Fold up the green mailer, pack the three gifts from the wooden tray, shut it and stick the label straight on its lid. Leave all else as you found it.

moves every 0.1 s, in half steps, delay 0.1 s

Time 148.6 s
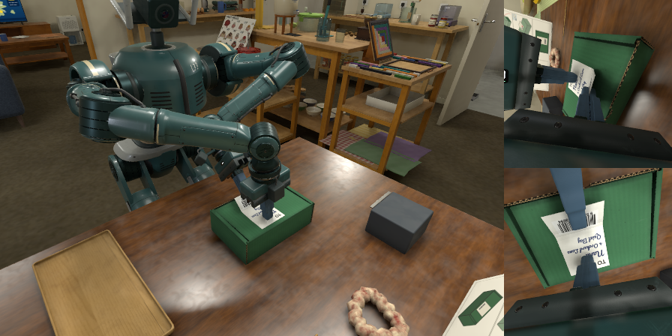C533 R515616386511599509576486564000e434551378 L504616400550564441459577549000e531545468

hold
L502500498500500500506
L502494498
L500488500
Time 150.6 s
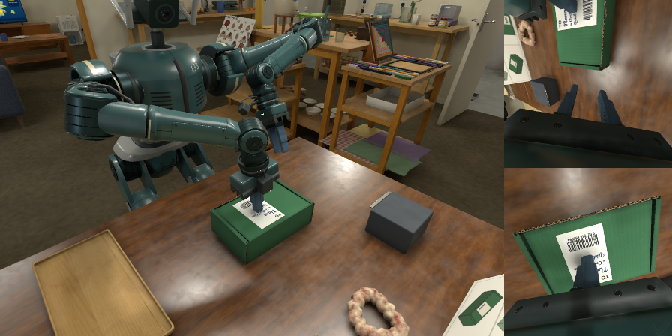C533 R509617393511599509576486563000e430549376 L525601435531587462464548580038e549534518

R478490529 L561498525516510505500
R462498546e478478495 L547502513510506503500
R470514536 L524504505506504502500
R487522515 L510502499504502500503
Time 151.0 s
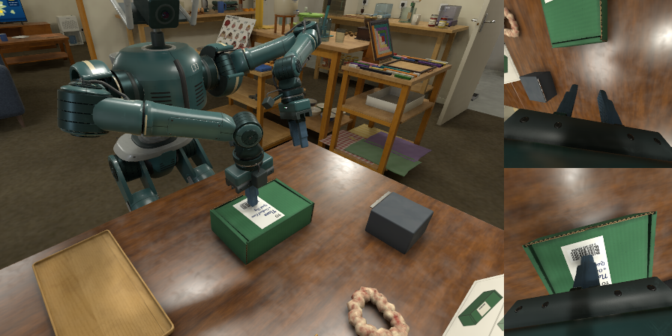C533 R506615397511599509576486564000e427546376 L539599441523593472469534589038e550537527

R498518504
R498512502
hold
hold
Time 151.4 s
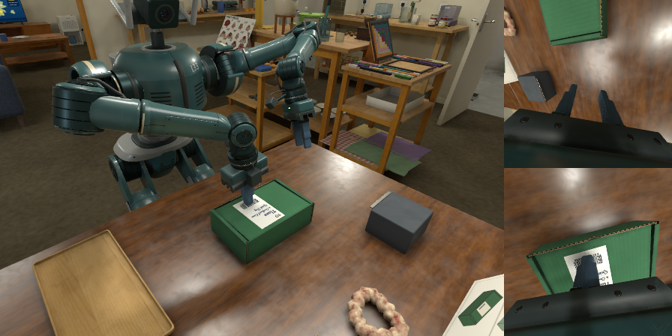C533 R503617400511599509576486563000e426546375 L541600442522594474470532590041e550538527

hold
R498492502
R496470500500500502510
R481446487500500498508
R459434474500500496520
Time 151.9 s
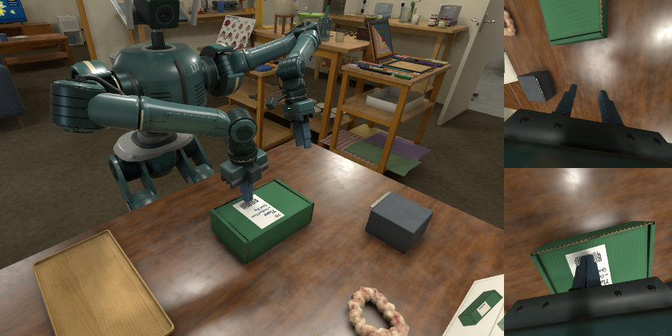C533 R502613400511599509576486564005e426545375 L541600442522594474470532590041e550538527

R429440456498500496500
R409450445496500494523
R398458440496500492500
R401460441498500494523
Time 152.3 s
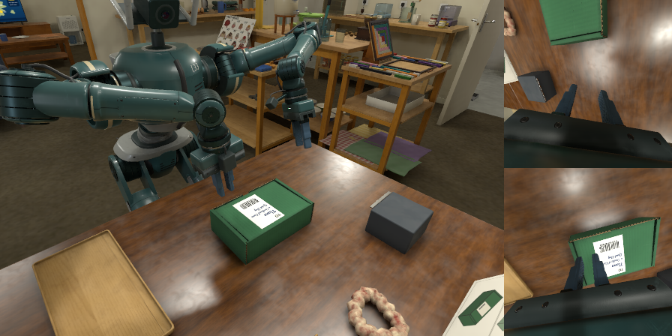C533 R489602392514599507576485564017e408539371 L541600442522594474470532590041e550538527

R419466452498498496500e402498499
R442476465498498496500
R469488482
hold
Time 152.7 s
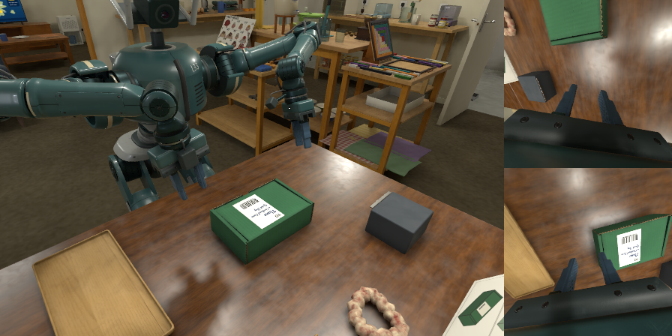C533 R472595381519598505574482565040e387540370 L541599442522594474470532590041e550537527

hold
hold
hold
hold
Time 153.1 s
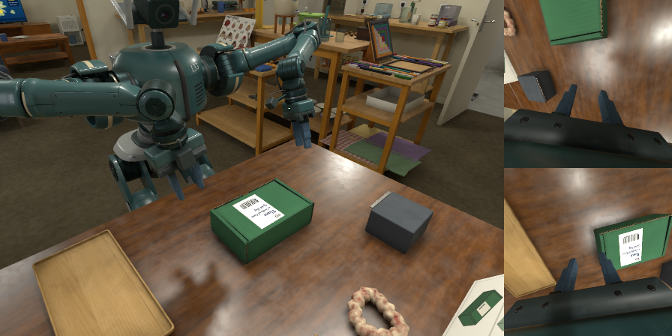C533 R471595380519598505574482565040e385540370 L541600442522594474470532590041e550537527

hold
hold
hold
hold
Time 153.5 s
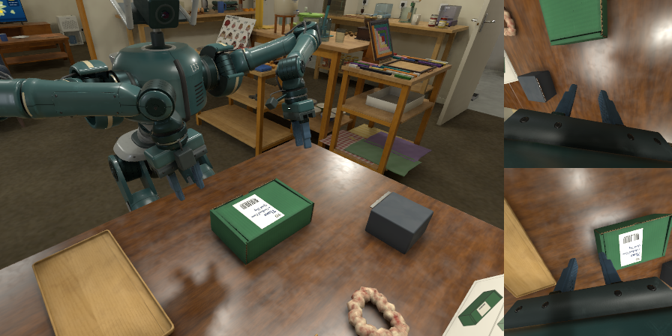C533 R471595380519598505574482565040e385540370 L541600442522594474470532590041e550537527

hold
hold
hold
hold
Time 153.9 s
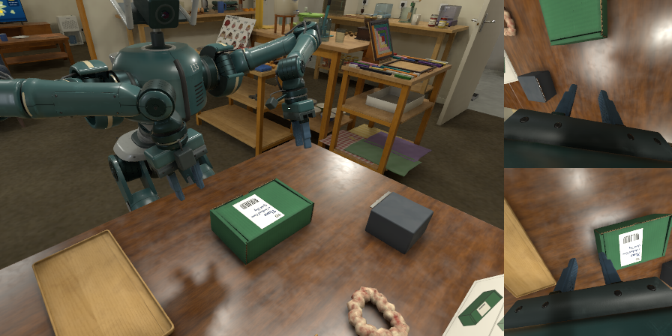C533 R471595380519598505574482565040e385540370 L541600442522594474470532590041e550537527

done
